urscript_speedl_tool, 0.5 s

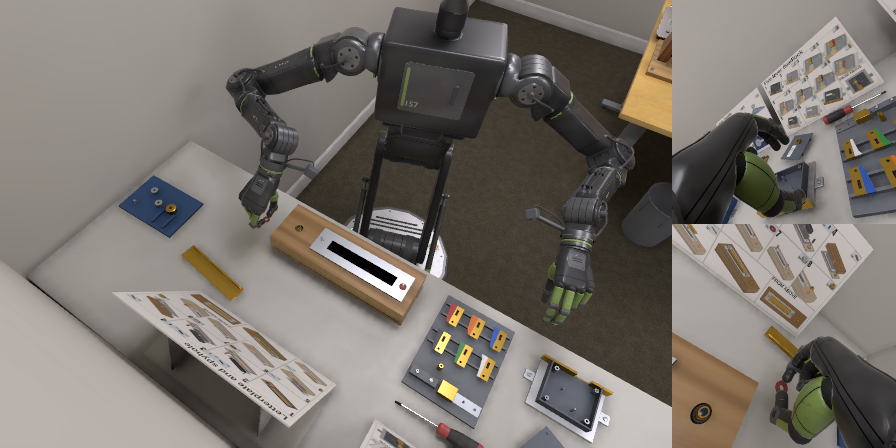R -160 896 618, -1 100 0, -57 -1 -82, 4, tips 18 33 107, 18 59 108, 7 44 65, -10 42 58, -21 41 53. L 486 851 365, -15 87 -48, 29 50 82, 60, tips 15 -9 124, 23 -85 126, 6 -85 125, -10 -40 66, -22 -39 59. Base. Camera 1007, 2 83 56, 100 -3 0

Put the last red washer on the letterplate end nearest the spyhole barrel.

speedl(in_tool([0.208, -0.083, 0.009, 0.00, 0.01, -0.31]), a=5) # right
rq_move(255) # right
set_thumb([0.000, 0.000, 0.000]) # right
set_index([0.000, 0.000, 0.000]) # right
set_middle([0.000, 0.000, 0.000]) # right
set_ring([0.000, 0.000, 0.002]) # right
set_little([-0.001, -0.002, 0.000]) # right
speedl(in_tool([-0.002, 0.000, 0.001, 0.00, 0.00, 0.00]), a=5) # left
rq_move(95) # left
set_thumb([0.000, 0.000, 0.000]) # left
set_index([0.000, 0.000, 0.000]) # left
set_middle([0.000, 0.000, 0.000]) # left
set_ring([0.000, 0.000, 0.000]) # left
set_little([0.000, 0.000, 0.000]) # left
set_base([0.000, 0.000, 0.000])
